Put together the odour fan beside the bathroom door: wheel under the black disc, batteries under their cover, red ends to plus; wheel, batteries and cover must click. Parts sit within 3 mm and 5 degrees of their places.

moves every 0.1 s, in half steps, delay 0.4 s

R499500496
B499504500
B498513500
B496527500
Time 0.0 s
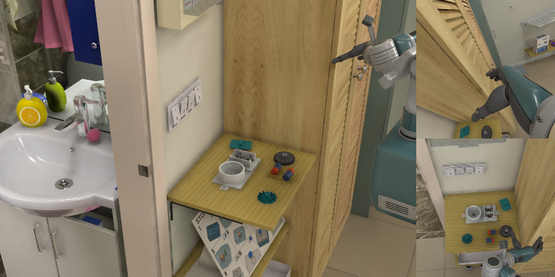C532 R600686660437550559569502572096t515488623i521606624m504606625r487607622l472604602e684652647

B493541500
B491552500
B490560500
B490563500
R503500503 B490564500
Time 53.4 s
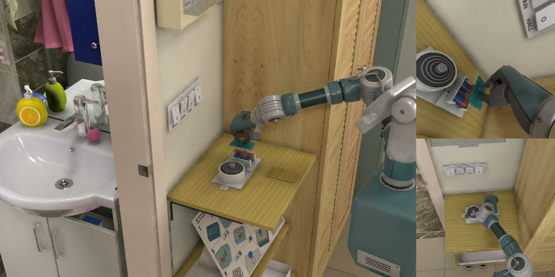C532 R521769667507594533411492544000t515536624i516558626m507544566r490542558l479541553e621704641

R501502497i501495498
Rm500499502r500499501l501499502
hold
hold
R501498497500502500500
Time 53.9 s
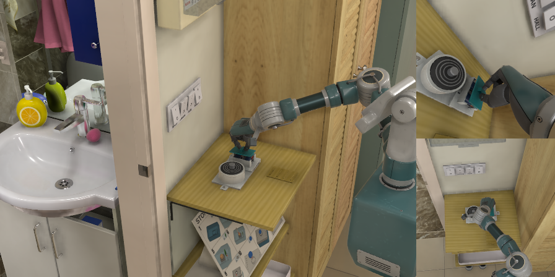C532 R521772664508595531411493546001t514536625i516558626m507544565r490542558l478541552e620705641

R500500496500504500500
R500502496500504500500
R500504496
R501506497
R503504501
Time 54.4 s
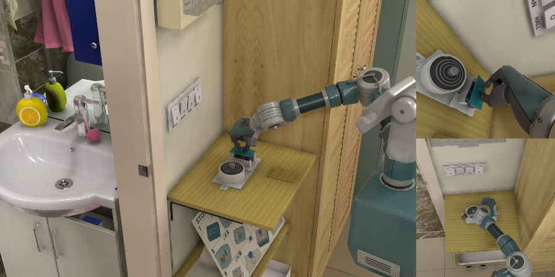C532 R522772664508595531412493547000t514536625i516558625m507544566r490541559l479540554e619705641

R503502503
R503502501504502499500
R501502497508500497500
R499502492511500494500
R498504490514500493500
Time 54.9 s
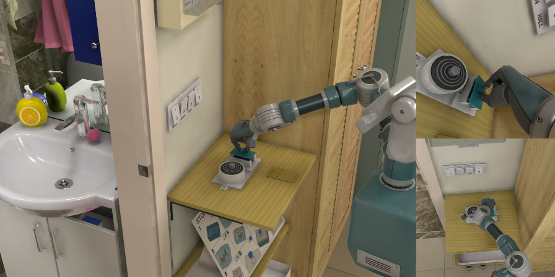C532 R522774665509595531412493548000t514536625i516558625m507544566r490541559l479540554e619705641

R496506489518500491500
R496506489517500494500
R500506494502500499500
R504506499486498507500
R504510500486498507500t502506498r499500501
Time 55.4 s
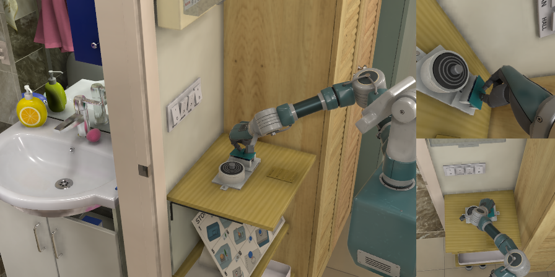C532 R522775664514590540412492547000t514536625i516558625m507544566r490541559l479540554e615705641

R502514499t503507498i501493498r499500500
R499520498t503507498i501491498m500500499r500501499l500501499
R501524497t504509497i501490497m500501498r500501498
R502528499t504510497i502489496r500501498l500501498
R502534499t504511497i502488496m500501498r500501498
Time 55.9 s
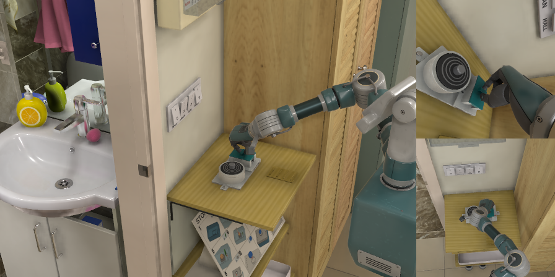C532 R521776664511592537412492547000t513537624i516559625m507544566r490541559l479540554e616706641

R504538499m500500498
R504542499
R504548499
R496504501500500500500
hold
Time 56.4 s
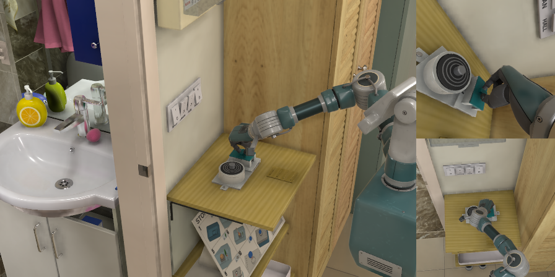C532 R521776664510592538412490547000t511537624i516558625m507545564r490543557l478541552e616706641

Rl500501499
Ri502492497
Ri501492497
hold
hold
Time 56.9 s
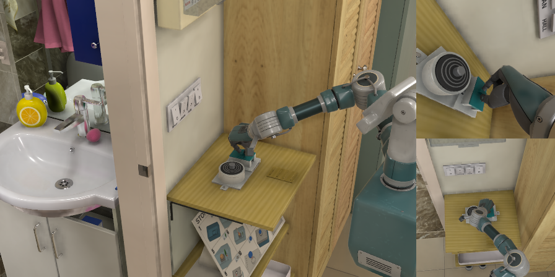C532 R521776664510592539413490547000t512535624i516556625m507545563r490543556l478542551e616707641

R499504498t502506499i501496499
R501500497t500499500i501500500
R503498497i500501500
R503496497t500498500i500502500
R503494497t500498500
Rt500496500i499503500
Rt501496500i499504500m500500502r500500503l500499501
Rt502498500i499504500m500499507r500500504l501497503
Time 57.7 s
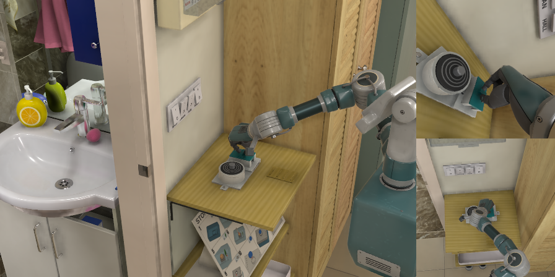C532 R521776664510592538412490547003t512533624i516558625m507545563r490543556l478542551e616706641

Rt503502500i500501500m500499505r500499504l501498506
R499488498t502497500i500505500m500497505r500496505l500499504
R501470497t501491500i499510500m500498504r500497504l500500502
R504444494t500485500i499515500r500498503l500500502
R512420487t501487500i500513500r500500502
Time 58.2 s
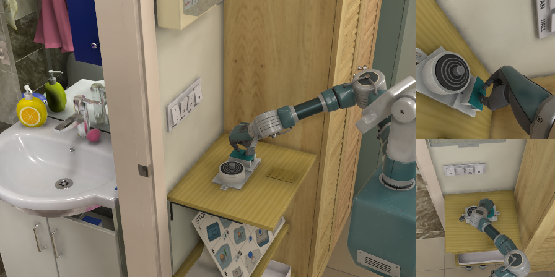C532 R521775664510592538412490547008t514530624i515563625m507544568r490543560l479540554e617706641

R526414471m499502503
R543424450i500503500r500501502l500500502
R555444441t500499500e550482496
R556458443e547486495
R545472454
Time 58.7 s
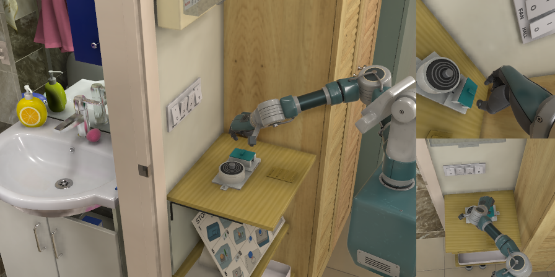C532 R524760662510592539412490547030t515515625i515579625m507542572r490540565l478540558e622701641

R530482465l501499501
R516488479
hold
hold
hold
